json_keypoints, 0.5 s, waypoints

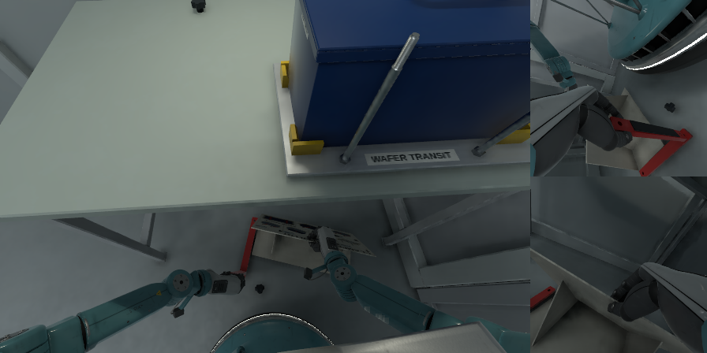R 437 -192 251, 25 24 -94, 93 -33 17, 0, tips 15 37 124, 21 50 125, 4 52 125. L 357 78 248, 37 -17 -91, 34 94 -4, 12, tips 15 -27 124, 16 -64 125, 7 -45 62. Base. Head -8 62. Camera 281 -9 1046, 47 -6 -88, -14 -99 0
{"right": {"points": [406.9, -220.5, 364.0, 428.0, -188.9, 249.7, 446.6, -195.5, 253.1], "thumb": [15.2, 37.4, 123.9], "index": [21.2, 49.8, 125.4], "middle": [3.6, 52.5, 124.5]}, "left": {"points": [312.3, 98.9, 357.8, 362.6, 93.3, 247.8, 351.7, 63.0, 249.1], "thumb": [15.4, -27.4, 124.0], "index": [15.8, -64.5, 125.0], "middle": [6.6, -44.9, 62.2]}, "base": [0.0, 0.0, 0.000], "head": [-0.138, 1.082]}

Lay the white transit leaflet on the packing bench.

{"right": {"points": [408.2, -215.5, 362.9, 427.7, -183.2, 248.5, 446.6, -189.8, 251.7], "thumb": [18.4, 67.2, 109.9], "index": [18.5, 31.2, 116.0], "middle": [4.3, 45.3, 121.1]}, "left": {"points": [312.4, 99.5, 355.4, 360.4, 88.5, 245.6, 353.7, 69.7, 246.3], "thumb": [18.3, -44.5, 119.1], "index": [17.4, -49.2, 120.0], "middle": [6.6, -44.9, 62.1]}, "base": [-0.1, -0.1, 0.000], "head": [-0.135, 1.082]}
